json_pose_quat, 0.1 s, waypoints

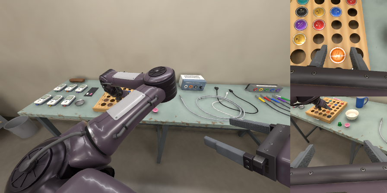R 367 -19 294, 33 80 -50, 92 -38 -1, 110. L 490 535 75, 58 29 -77, 44 -90 0, 51. Camera 124 53 520, 63 49 -60, 61 -79 0
{"right": {"position": [0.367, -0.019, 0.294], "rotation": [0.283, -0.722, -0.477, -0.414], "gripper": 0.110}, "left": {"position": [0.490, 0.535, 0.075], "rotation": [0.079, -0.915, -0.214, -0.333], "gripper": 0.051}}

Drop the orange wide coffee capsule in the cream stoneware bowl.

{"left": {"position": [0.490, 0.535, 0.067], "rotation": [0.077, -0.916, -0.212, -0.333]}}
